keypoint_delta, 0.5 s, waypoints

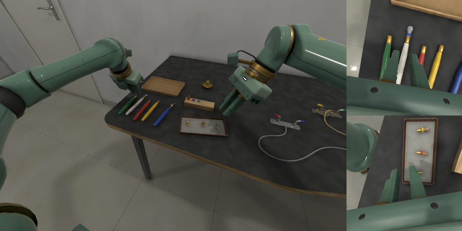R 166 295 330, -43 90 -6, -15 0 99, 18. L -162 349 508, 13 92 36, 93 1 -38, 19. Camera 414, 0 70 72, 100 0 0

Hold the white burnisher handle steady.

R500501500 L504533501501499502501499501
